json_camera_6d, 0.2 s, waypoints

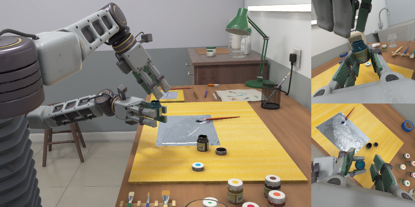R 2 -47 913, 54 71 45, 42 24 -87, 53. L 2 36 935, 72 17 -67, -69 24 -68, 34. Camera 439, -4 -96 -28
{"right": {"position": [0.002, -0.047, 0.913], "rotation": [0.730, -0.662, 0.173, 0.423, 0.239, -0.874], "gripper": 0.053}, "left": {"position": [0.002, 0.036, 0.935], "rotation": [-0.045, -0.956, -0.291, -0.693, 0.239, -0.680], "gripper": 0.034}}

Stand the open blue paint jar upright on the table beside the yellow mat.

{"right": {"position": [0.002, -0.043, 0.915], "rotation": [0.730, -0.661, 0.175, 0.425, 0.238, -0.873], "gripper": 0.054}, "left": {"position": [0.002, 0.036, 0.935], "rotation": [-0.046, -0.956, -0.290, -0.692, 0.240, -0.681], "gripper": 0.023}}
